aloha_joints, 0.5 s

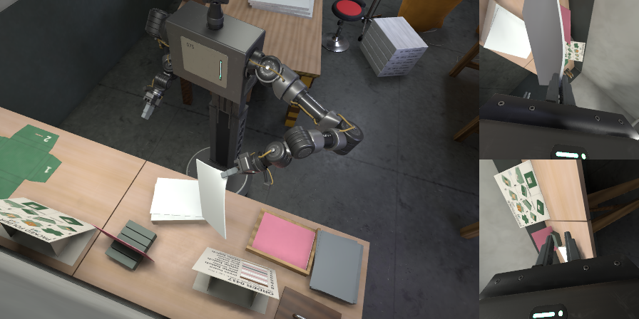R joints -50 30 -24 134 35 -19 -83, 258 -297 207, 87 0 -50, -50 0 -87, 22. L joints 52 75 -34 125 -57 11 16, 488 309 506, 44 -67 -59, 60 -27 75, 4. Torso joints 938. Base. Camera 910 513 1386, -49 -19 -85, -47 88 8
[0.907, 1.312, -0.595, 2.177, -0.998, 0.199, 0.271, 0.04, -0.880, 0.523, -0.426, 2.332, 0.612, -0.328, -1.445, 0.20, 0.938, 0.000, 0.000, 0.000]

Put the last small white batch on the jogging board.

[0.907, 1.312, -0.595, 2.180, -0.997, 0.191, 0.281, 0.00, -0.874, 0.524, -0.426, 2.330, 0.611, -0.332, -1.442, 0.20, 0.938, -0.063, -0.008, 0.272]
